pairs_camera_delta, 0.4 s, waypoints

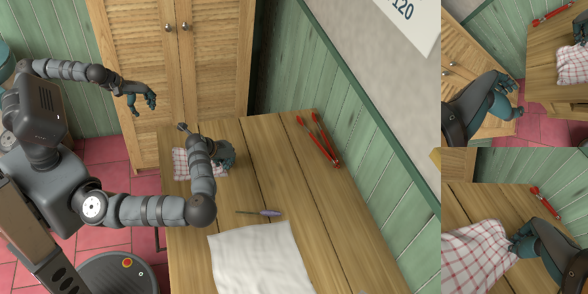R -2 52 1284, -1 62 78, 78 -48 39, 0, tips 15 38 125, 21 53 126, 4 53 127, -12 47 122, -27 49 110. L -273 -134 1320, 11 71 70, -81 47 -35, 44, tips 15 -17 124, 21 -76 126, 4 -77 125, -13 -77 121, -28 -79 109. Camera 1879, 0 -66 -75

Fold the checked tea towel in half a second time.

R: position x=+6 y=+9 z=-5 rotation rx=-0.1 ry=+0.0 rz=-0.1 grip=-1 thumb thumb_x=+2 thumb_y=+27 thumb_z=-11 index index_x=-1 index_y=-16 index_z=-6 middle middle_x=+1 middle_y=-10 middle_z=-4 ring ring_x=+0 ring_y=+1 ring_z=+0 little little_x=+0 little_y=+0 little_z=+0 | L: position x=+0 y=+0 z=+0 thumb thumb_x=-1 thumb_y=+0 thumb_z=+0 index index_x=+0 index_y=+0 index_z=+0 ring ring_x=+0 ring_y=+0 ring_z=+0 little little_x=+0 little_y=+0 little_z=+0
